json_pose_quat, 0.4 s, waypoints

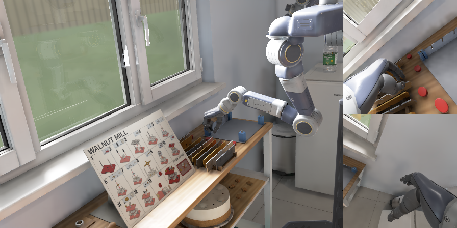R 460 -375 422, 0 0 -100, 100 0 0, 96, tips 15 -12 123, 21 106 124, 4 106 125, -13 107 122, -28 104 102. L 447 228 90, 14 4 -99, -96 -25 -14, 7, tips 15 -36 124, 24 -58 125, 6 -58 126, -10 -40 66, -21 -39 60. Base. Camera -590 1290 706, 74 -59 -33, -65 -75 -10
{"right": {"position": [0.460, -0.375, 0.422], "rotation": [0.002, -0.707, -0.707, -0.001], "gripper": 0.096, "thumb": [0.015, -0.012, 0.123], "index": [0.021, 0.106, 0.124], "middle": [0.004, 0.106, 0.125], "ring": [-0.013, 0.107, 0.122], "little": [-0.028, 0.104, 0.102]}, "left": {"position": [0.447, 0.228, 0.090], "rotation": [0.057, -0.790, 0.609, -0.044], "gripper": 0.007, "thumb": [0.015, -0.036, 0.124], "index": [0.024, -0.058, 0.125], "middle": [0.006, -0.058, 0.126], "ring": [-0.010, -0.040, 0.066], "little": [-0.021, -0.039, 0.060]}, "base": [0.000, 0.000, 0.000]}

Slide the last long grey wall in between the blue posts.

{"right": {"position": [0.460, -0.374, 0.422], "rotation": [0.001, -0.707, -0.707, -0.001]}, "left": {"position": [0.377, 0.324, 0.083], "rotation": [0.066, -0.788, 0.611, -0.050]}}
